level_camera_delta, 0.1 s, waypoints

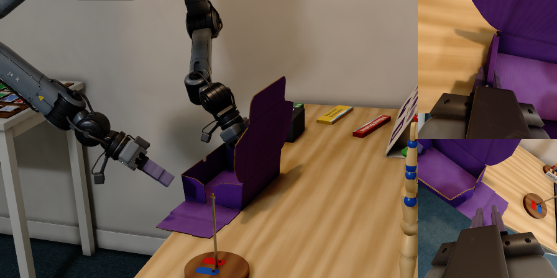R -133 632 1450, 79 60 -13, 17 -43 -89, 21. L 92 703 1696, 49 83 -27, -47 -1 -88, 14. Base. Camera 730, -2 35 94, 100 5 0

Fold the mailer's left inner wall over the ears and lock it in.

R467567488528530453494 L498499501499501499496 B500500500
